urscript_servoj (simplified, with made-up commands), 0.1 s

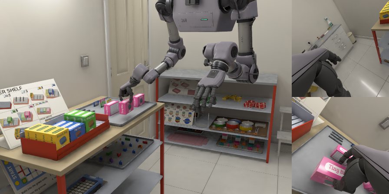R joints -40 14 111 -28 -71 96, 177 -431 114, -2 -1 -100, 22 -97 0, 23, tips 13 20 124, 23 72 125, 5 44 69, -11 40 61, -27 38 55. L joints -14 3 133 2 -82 2, 380 280 268, 0 0 -100, -100 0 0, 96, tips 15 12 123, 26 -105 124, 5 -106 125, -16 -106 122, -40 -102 103. Torso joints 737. Base. Camera 1240 848 558, -67 -70 -25, -72 70 -1
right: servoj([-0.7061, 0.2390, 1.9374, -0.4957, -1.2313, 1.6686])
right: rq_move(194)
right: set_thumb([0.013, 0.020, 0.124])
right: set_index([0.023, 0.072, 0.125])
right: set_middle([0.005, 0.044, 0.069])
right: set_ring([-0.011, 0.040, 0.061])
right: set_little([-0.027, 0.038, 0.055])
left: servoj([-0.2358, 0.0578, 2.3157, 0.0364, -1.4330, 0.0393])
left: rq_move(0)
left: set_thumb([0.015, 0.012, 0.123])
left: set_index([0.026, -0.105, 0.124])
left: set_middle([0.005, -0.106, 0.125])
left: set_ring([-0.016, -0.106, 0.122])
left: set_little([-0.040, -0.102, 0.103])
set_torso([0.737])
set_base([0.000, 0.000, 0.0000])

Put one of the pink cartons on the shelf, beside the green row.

right: servoj([-0.5471, 0.1942, 1.9591, -0.4880, -1.3751, 1.5185])
right: rq_move(234)
right: set_thumb([0.017, 0.037, 0.121])
right: set_index([0.021, 0.055, 0.121])
right: set_middle([0.005, 0.044, 0.067])
right: set_ring([-0.011, 0.040, 0.058])
left: servoj([-0.2359, 0.0588, 2.3158, 0.0376, -1.4335, 0.0402])
